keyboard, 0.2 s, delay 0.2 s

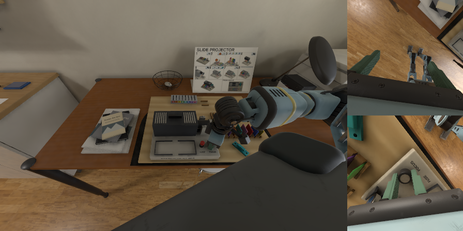R 169 461 256, 0 100 1, -48 1 -88, 29. L -396 121 60, 0 100 0, 91 0 41, 110. Base. Head -24 47. Camera 521, 0 73 68, 100 0 0

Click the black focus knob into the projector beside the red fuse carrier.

R> r3 x29
